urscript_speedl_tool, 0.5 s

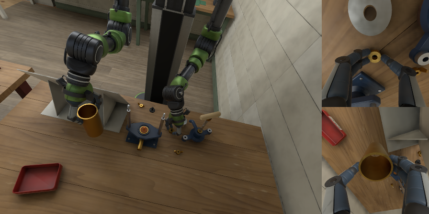R -199 493 325, 0 100 0, 39 0 92, 61, tips 0 -40 145, 12 38 146, -12 39 147. L 165 724 411, 0 100 0, 52 0 -85, 23, tips 0 21 146, 12 -19 147, -12 -19 147. Base. Camera 742, 11 79 61, 99 -14 0

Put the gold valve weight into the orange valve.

speedl(in_tool([0.000, 0.000, 0.000, 0.00, 0.00, 0.00]), a=5) # right
rq_move(162) # right
set_thumb([0.000, 0.000, 0.000]) # right
set_index([0.000, 0.000, 0.000]) # right
set_middle([0.000, 0.000, 0.000]) # right
speedl(in_tool([-0.006, -0.008, -0.036, 0.00, 0.00, 0.00]), a=5) # left
rq_move(242) # left
set_thumb([0.000, -0.013, -0.006]) # left
set_index([0.000, 0.009, -0.004]) # left
set_middle([0.000, 0.006, -0.004]) # left
set_base([0.000, 0.000, 0.000])
